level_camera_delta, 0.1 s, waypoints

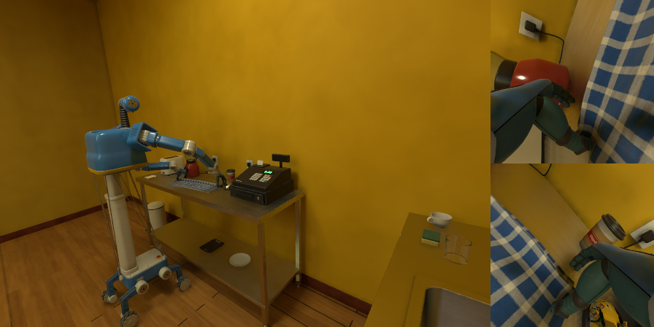R -261 651 2027, 0 100 0, 49 0 87, 76, tips 16 -3 123, 21 88 126, 4 88 125. L -709 650 2330, -28 90 33, -70 5 -72, 75, tips 14 2 123, 21 -88 125, 4 -88 125. Base. Camera 656, -1 22 98, 100 6 0

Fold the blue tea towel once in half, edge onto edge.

R500500498500500500498t499505501i500500500 L498500498501500500504t502504499i500500500m500500500 B500501500
